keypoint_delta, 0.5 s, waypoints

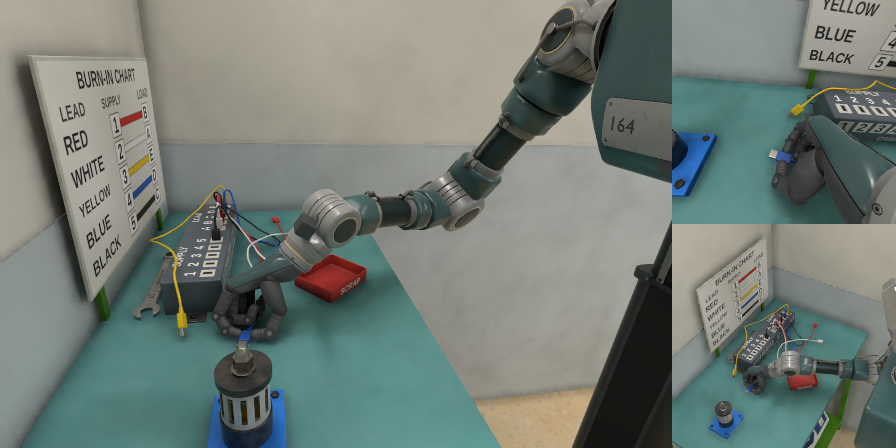R -117 379 446, -7 87 -49, -99 0 14, 4, tips 19 33 105, 19 60 107, 6 44 71, -10 40 63, -21 39 57. Base. Camera 1194, 2 39 92, 100 -4 0

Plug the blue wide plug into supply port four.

R500491500496500501505500499t500514493i502485492m500500494r500500495l500501496 B500500500
